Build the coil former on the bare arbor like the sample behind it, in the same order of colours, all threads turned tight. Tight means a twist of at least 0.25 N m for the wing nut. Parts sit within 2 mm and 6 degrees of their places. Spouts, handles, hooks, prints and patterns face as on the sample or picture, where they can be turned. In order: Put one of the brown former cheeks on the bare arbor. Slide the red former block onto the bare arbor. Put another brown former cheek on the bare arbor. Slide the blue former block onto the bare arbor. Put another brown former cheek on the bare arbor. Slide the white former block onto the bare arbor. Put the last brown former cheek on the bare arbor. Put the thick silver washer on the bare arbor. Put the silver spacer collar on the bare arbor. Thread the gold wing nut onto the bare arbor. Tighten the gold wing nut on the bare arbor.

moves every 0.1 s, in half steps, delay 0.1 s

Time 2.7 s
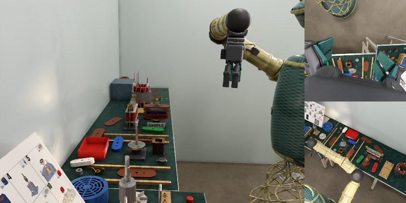C516 R576550492500600500465500406112e588505612

hold
B504500504
B513500514
B525501527
B537501540
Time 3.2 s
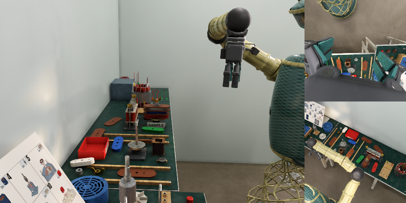C516 R576549491500600500467500406112e585505611

R496502497 B547502550
R498500498 B554503560
B560504565
B563504567
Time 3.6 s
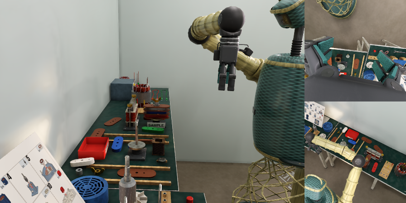C516 R567549479500600500481500402112e558505598

B562504565
R502500500 B559503562
B554503556
B545502549
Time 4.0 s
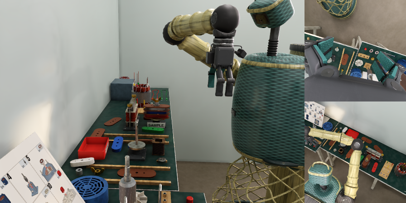C516 R556550459500600500503500400112e525505576

B534502537
B523501524
R504498503 B511501510
R499498504
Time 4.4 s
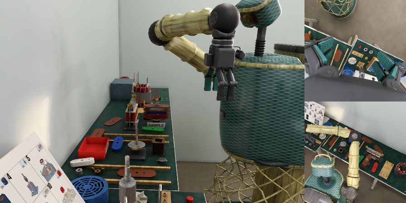C516 R553550449500600500513500401112e508505560

hold
hold
hold
hold
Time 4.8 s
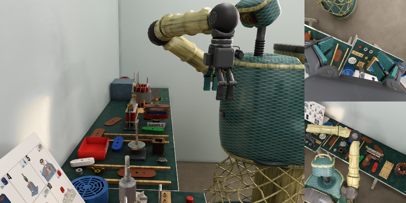C516 R553550449500600500513500401112e507505560

hold
R493502509500504500500 B500500500
R483506522500508500497
R467510544500514500500
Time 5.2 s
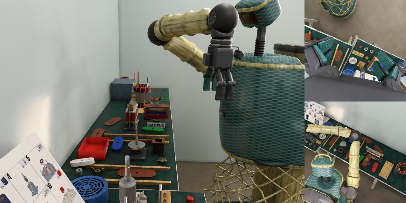C516 R552550451500600500511500401112e507505561

R455516560500520500494
R443518573500526500500
R438520580500528500492
R436522582500528500500
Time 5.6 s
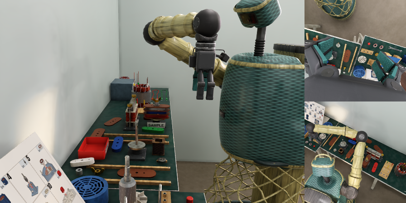C516 R541554465500600500495500400112e501505575

R436522582502528500491
R438522582502528498500
R438520580502528498500
R438520582502528500500
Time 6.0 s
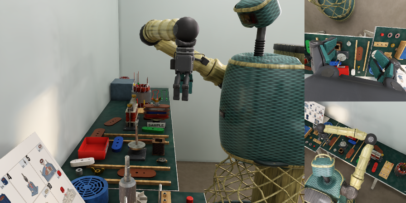C516 R528559483501600500473500404101e495507596

R438520582500528500495
R438522582500528500500
R436522582502528500500
R436522580502528500497
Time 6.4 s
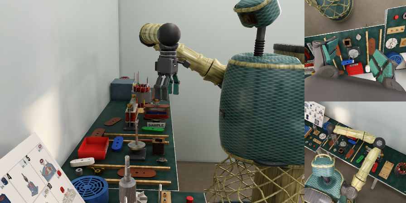C516 R514563501501600499453500412096e494510618

R438520580502528500495
R438522582502530500500e506522586
R438522582500530502497e508526584
R436522582502528500500
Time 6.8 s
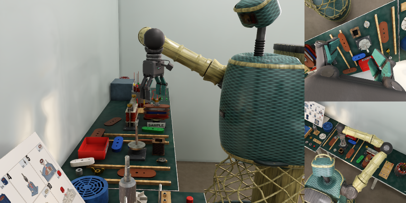C516 R500568519501600500435500424089e495514637

R436520582502528500500
R438520580502528500497
R438520580500528502495
R438522580500528502500
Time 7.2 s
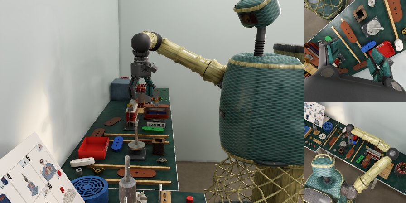C516 R486573537501600500420500440083e498519655

R438522582502528500497e521526566
R436522582502528500500e519528561
R436522580502528500500e522524558
R438522580500528500497e523524554
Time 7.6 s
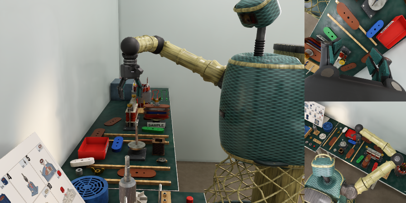C516 R472578555500600500409500459080e503525670

R438522580500528502495
R438522582502530502500
R438524580502530500497
R438528578502530500500
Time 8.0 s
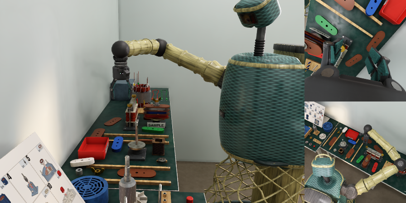C516 R460583571500600500403500477075e509530681

R441536576502530502500
R443544573500532502500e514534532
R446552569500534502496
R453568562502536500500
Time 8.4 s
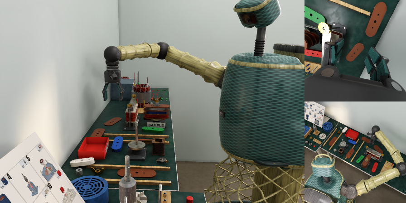C516 R445592590500600499400501504069e513535689

R460576553502536500500
R473582534502532502500
R485578522500528502500
R495558509500518502500
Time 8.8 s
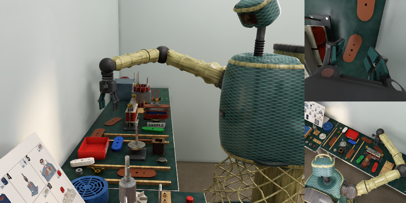C516 R437609600500600500404500530068e514542693

R498536502500510500500
R500514498500506500500
hold
hold
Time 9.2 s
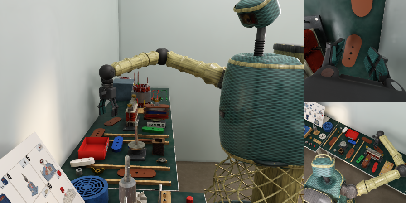C516 R437616601500600500407501537068e513545694

hold
R500500498
hold
R502504498
R505512497
R507524495500498500500
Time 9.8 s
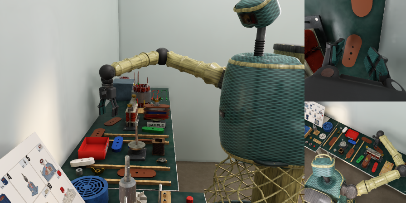C516 R437616601500600500407500537068e513545694

R507538493e496522501
R507540495
R502532498
R500516500500500502500
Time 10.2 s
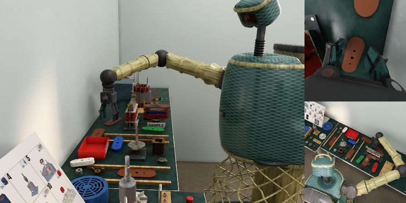C516 R438623600501600500407501536068e512549694

R500506498
hold
hold
hold
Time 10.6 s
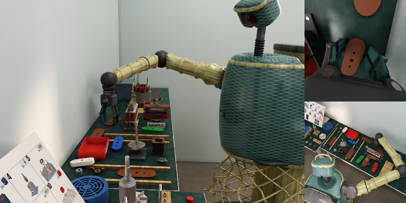C516 R438626600500600500407500536068e512550694

R502506500
R500512500
R500514500
R500514498
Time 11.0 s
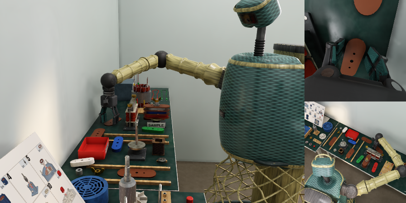C516 R438628600500600500407500536068e512550694

hold
R500502500
R500498500502500500474
hold
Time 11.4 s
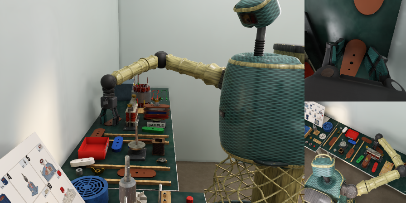C516 R438629600500600500407500536068e512551694

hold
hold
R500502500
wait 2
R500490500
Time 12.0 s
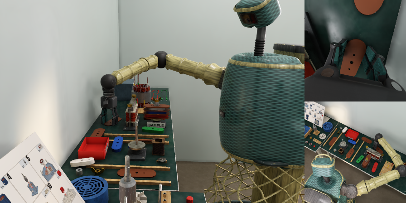C516 R438629600500600500407500536056e512550693

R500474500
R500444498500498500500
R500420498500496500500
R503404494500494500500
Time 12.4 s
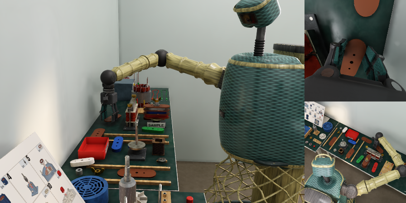C516 R438620600500600500406500535056e513548694

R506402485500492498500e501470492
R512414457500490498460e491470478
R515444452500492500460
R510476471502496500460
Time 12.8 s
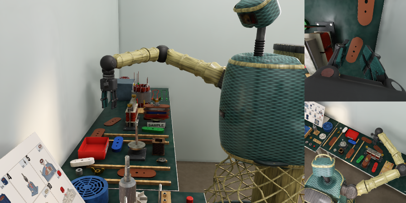C516 R440601594500600500404500529037e513541692

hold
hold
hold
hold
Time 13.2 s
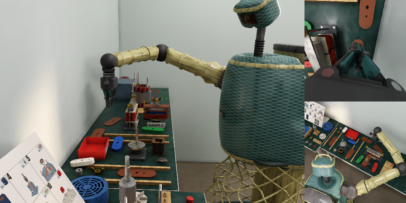C516 R441600593500600500404500528000e512539690

R500512502500500500509
R497528508500502500533
R494554515
R493574521500504500540
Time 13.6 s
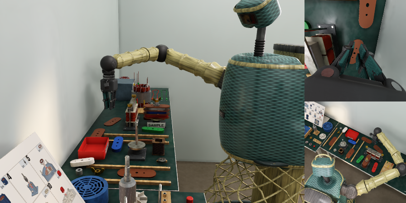C516 R440604594500600500404500529029e512540690

R491584523500504500525
R491582523500504500522
R493560517
R497536510500502502500e503520508
